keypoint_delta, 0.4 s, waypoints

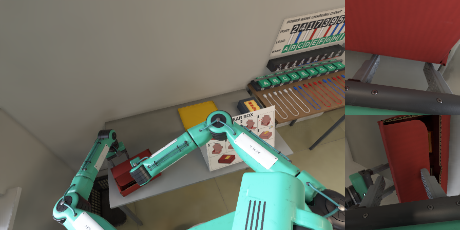R -226 912 397, -29 82 50, 42 57 -70, 65. L -353 1007 471, 13 96 -24, -86 -1 -51, 80. Base. Camera 1872, -4 78 62, 100 5 0

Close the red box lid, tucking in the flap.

R498512503516529473505498491 L501500500499499500498500500 B500500500
